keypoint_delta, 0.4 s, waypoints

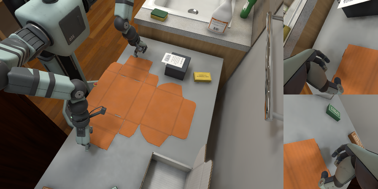R -221 742 242, 1 98 18, -4 18 -98, 29, tips 13 11 90, 13 68 91, 5 37 62, -8 34 55. L -8 740 750, -12 98 -13, -66 -18 -73, 30, tips 13 -10 92, 13 -68 93, 5 -37 62, -9 -34 55. Base. Camera 773, 0 84 54, 100 0 0

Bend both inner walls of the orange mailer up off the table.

R500506501499502495500500504t500500500i500500500m500500499r500500500 L500507499501501505496499497t500499499i500502499m500500500r500500500 B500501500
